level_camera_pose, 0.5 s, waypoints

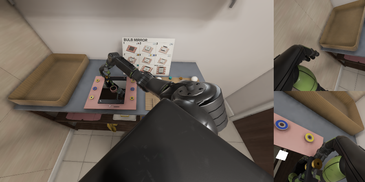R -258 572 551, 0 100 0, -97 0 26, 19, tips 15 29 124, 23 63 125, 6 64 125, -10 43 56, -22 42 51. L -487 169 39, 0 100 0, 69 0 -72, 96, tips 15 12 123, 21 -106 124, 4 -106 125, -13 -107 122, -28 -104 102. Base. Head -44 55. Camera 619, 0 82 57, 100 0 0
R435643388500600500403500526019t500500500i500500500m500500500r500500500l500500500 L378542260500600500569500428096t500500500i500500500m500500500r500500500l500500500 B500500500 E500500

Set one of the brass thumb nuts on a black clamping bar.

R435643388500600500421500561031t500493500i500508500m500507500r500500501l500500501 L378542259500600500570500428096 E501500
